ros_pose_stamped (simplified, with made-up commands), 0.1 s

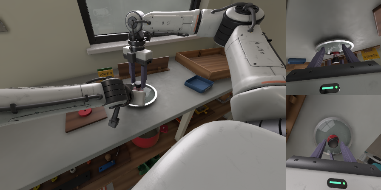R 484 -352 81, 0 0 -100, -99 -11 0, 58. L 440 -293 37, 43 -58 -69, 81 59 0, 70. Camera 131 -57 377, 57 -53 -63, -68 -73 0
right_pose: {position: {x: 0.4840, y: -0.3524, z: 0.0805}, orientation: {x: 0.745, y: -0.667, z: 0.002, w: 0.000}}
right_gripper: {position: 0.0583}
left_pose: {position: {x: 0.4403, y: -0.2930, z: 0.0368}, orientation: {x: 0.416, y: 0.820, z: -0.177, w: 0.350}}
left_gripper: {position: 0.0699}

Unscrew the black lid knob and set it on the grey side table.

right_pose: {position: {x: 0.4850, y: -0.3529, z: 0.0804}, orientation: {x: 0.590, y: -0.807, z: -0.001, w: 0.000}}
left_pose: {position: {x: 0.4397, y: -0.2924, z: 0.0260}, orientation: {x: 0.417, y: 0.825, z: -0.175, w: 0.340}}
left_gripper: {position: 0.0700}
